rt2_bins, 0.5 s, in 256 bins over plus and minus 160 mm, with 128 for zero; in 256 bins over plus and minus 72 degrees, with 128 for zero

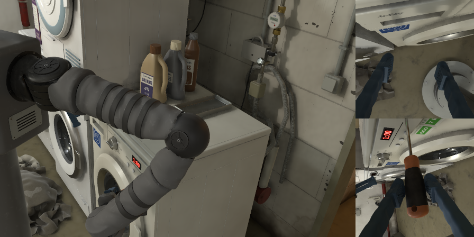R 157 -339 796, 79 42 -44, -26 -43 -87, 32. L 483 80 813, 24 -29 -93, -77 -63 0, 70. Camera -561 -825 1575, 81 33 -48, 41 -91 8

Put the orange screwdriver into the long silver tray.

0 109 137 129 128 128 128 254 128 128 128 128 128 128 111
